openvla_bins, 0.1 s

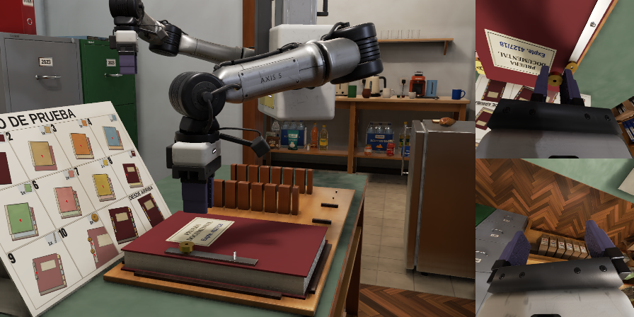R -306 -249 1282, 0 98 20, 15 20 -97, 94. L -64 72 740, 0 98 20, -22 20 -96, 22. Base. Camera 340, 0 -98 -20

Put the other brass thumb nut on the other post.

128 128 128 128 128 128 255 130 130 126 128 97 122 0 128 128 128
